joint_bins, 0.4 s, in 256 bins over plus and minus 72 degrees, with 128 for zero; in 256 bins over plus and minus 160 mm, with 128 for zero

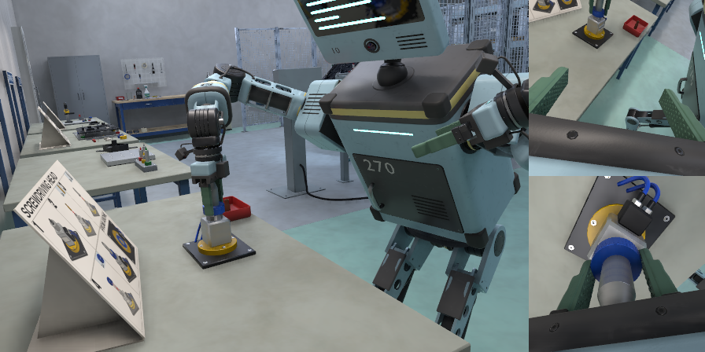R joints -27 137 53 104 -69 72 105, 510 -249 120, -1 1 -100, -82 -58 0, 53. L joints 53 56 21 137 -55 82 -11, 328 224 296, 15 -89 -42, -97 -21 9, 110. Torso joints 356. Base. Camera 1000 613 432, -59 -77 -24, -78 62 -7

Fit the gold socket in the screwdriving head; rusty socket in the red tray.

135 132 118 129 134 121 208 101 128 128 128 128 128 128 128 255 129 128 128 128
